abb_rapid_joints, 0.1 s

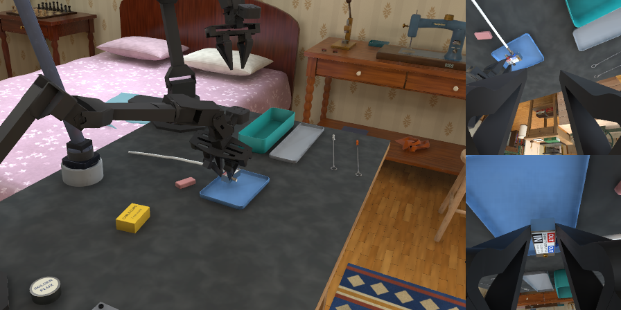R joints 58 45 57 12 57 -24, 363 75 852, 5 41 -91, -98 21 4, 24. L joints 36 -21 105 2 76 -4, 313 279 1070, 26 -23 -94, 64 77 -1, 32. Camera 676 -847 1373, -28 86 -43, 94 33 4
T_ROB_R: MoveAbsJ [57.6,44.7,57.0,12.3,56.7,-24.5], vmax, fine, tool0;
T_ROB_R: g_MoveTo 23.9;
T_ROB_L: MoveAbsJ [35.9,-20.9,104.8,1.8,76.0,-4.1], vmax, fine, tool0;
T_ROB_L: g_MoveTo 32.4;

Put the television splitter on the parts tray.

T_ROB_R: MoveAbsJ [57.6,45.1,58.0,12.5,55.4,-24.9], vmax, fine, tool0;
T_ROB_R: g_MoveTo 13.8;
